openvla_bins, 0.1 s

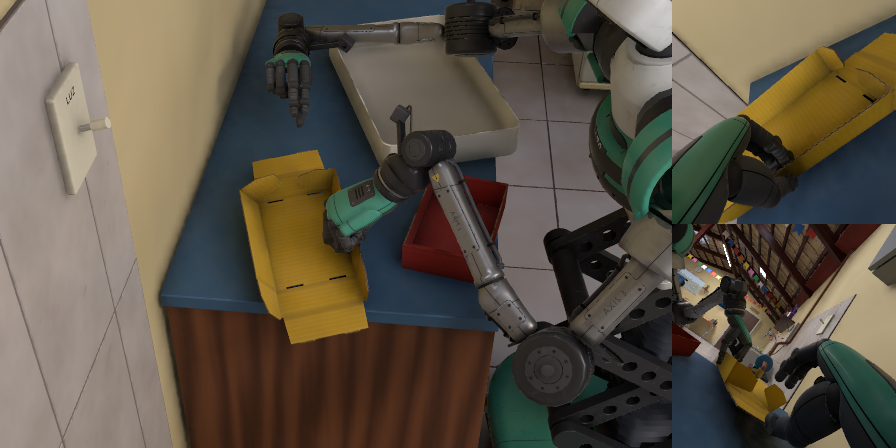R -62 -187 1598, 2 97 -24, 1 -24 -97, 36, tips 15 21 124, 24 72 125, 6 73 126, -10 40 66, -21 39 59. L 20 26 1421, 0 66 75, 99 -11 10, 0, tips 15 -38 124, 24 -51 125, 5 -50 124, -10 -42 56, -22 -42 51. Base. Camera 981, -1 -76 -65

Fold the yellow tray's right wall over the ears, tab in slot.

128 127 126 127 127 128 95 128 128 128 128 128 128 128 128 128 128 128 128 128 128 128 128 123 120 144 126 130 0 128 128 128 128 128 128 128 128 128 128 128 128 128 128 128 128 128 128
